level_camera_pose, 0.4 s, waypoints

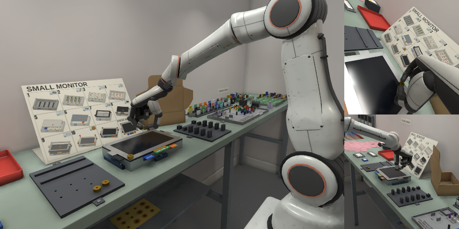R -119 273 809, -4 100 0, -97 -4 22, 5, tips 25 47 154, 25 83 157, 9 63 91, -15 60 81, -31 58 74. Base. Camera 339, 0 25 97, 100 2 0
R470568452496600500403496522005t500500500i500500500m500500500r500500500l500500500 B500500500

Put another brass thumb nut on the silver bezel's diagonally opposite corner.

R476570470497600499400497493000t501503499i501496499m500499500l501500500
